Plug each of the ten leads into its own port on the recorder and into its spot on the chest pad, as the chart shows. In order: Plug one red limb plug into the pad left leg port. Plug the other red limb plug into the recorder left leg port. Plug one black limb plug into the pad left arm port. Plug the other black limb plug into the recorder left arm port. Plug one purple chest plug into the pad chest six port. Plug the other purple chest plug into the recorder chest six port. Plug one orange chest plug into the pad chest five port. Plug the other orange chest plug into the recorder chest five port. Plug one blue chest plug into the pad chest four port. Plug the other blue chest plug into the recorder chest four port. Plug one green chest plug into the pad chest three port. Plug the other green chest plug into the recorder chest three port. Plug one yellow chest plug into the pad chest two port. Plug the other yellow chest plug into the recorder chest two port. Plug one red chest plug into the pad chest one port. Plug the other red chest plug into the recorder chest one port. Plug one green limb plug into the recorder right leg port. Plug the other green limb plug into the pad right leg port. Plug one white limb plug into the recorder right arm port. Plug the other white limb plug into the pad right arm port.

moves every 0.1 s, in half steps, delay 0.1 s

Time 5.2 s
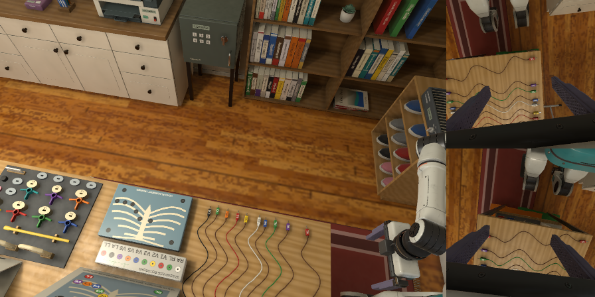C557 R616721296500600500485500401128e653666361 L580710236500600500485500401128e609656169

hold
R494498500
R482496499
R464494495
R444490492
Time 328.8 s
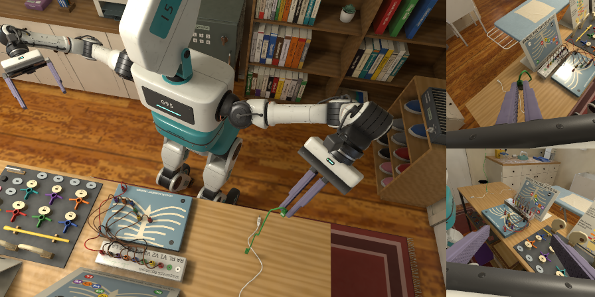C557 R344698428550544426417500444128e359711515 L540659312448574457436500577011e592663390

hold
hold
hold
hold
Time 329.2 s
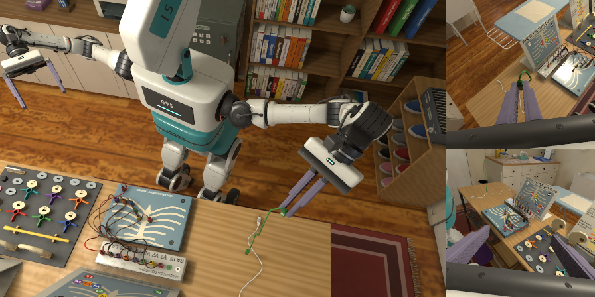C557 R344698428550544426417500444128e359711515 L540659312448574457436500577011e592663390

hold
hold
hold
hold
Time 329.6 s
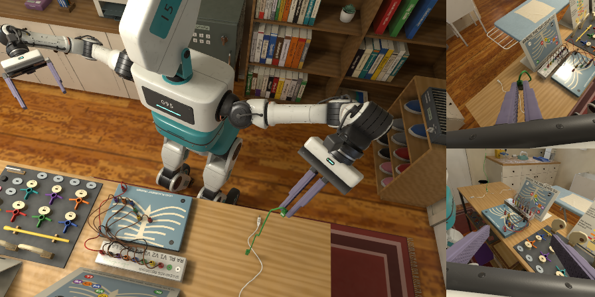C557 R344698428550544426417500444128e359711515 L540659312448574457436500577011e592663390

hold
hold
hold
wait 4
L490508499500502500500
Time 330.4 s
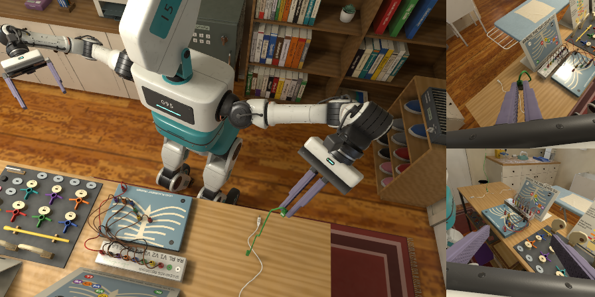C557 R344698428550544426417500444128e359711515 L540659312448574457436500577011e592663390

L478518500498506500500
L460532499498512500500
L444546500500518502500
L430560499500522502500
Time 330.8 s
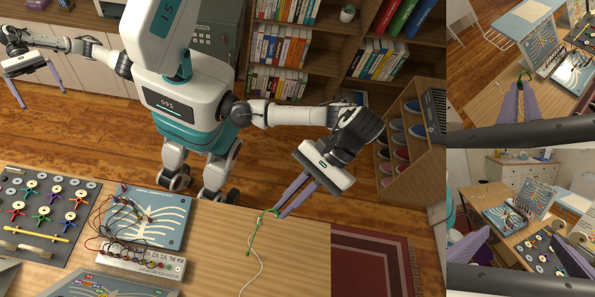C557 R344698428550544426417500444128e359711515 L535663312447574459440500580011e592666388

L422566500500524502500
L418568502500524502500
L419568504500524502500
L421568510498524504500
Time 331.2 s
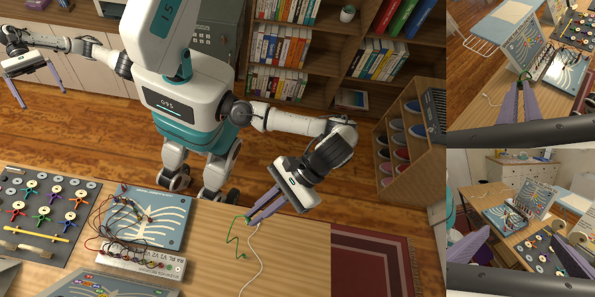C557 R344698428550544426417500444128e359711515 L518677312440573469454500589011e592675380

L421570514498526504500
L420570518500526502500
L422572518500524502500
L424572520500524502500
